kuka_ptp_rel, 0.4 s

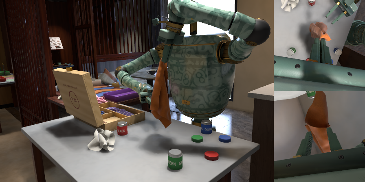R joints 73 38 -103 120 -43 -32 -60, 439 50 150, 46 88 -6, -88 47 1, 35. L joints 119 45 -81 98 -100 112 118, 481 162 365, 4 -34 -94, -99 -11 -1, 2. Torso joints 290. Base. Camera 1170 835 437, -61 -77 -21, -78 63 -5

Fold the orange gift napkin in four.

R: PTP_REL {A1 0.91, A2 0.89, A3 -0.30, A4 0.36, A5 -0.32, A6 1.85, A7 -0.02}
L: PTP_REL {A1 0.38, A2 -1.34, A3 -0.93, A4 -1.80, A5 0.08, A6 0.88, A7 -4.52}
L: GRIP(4.2)
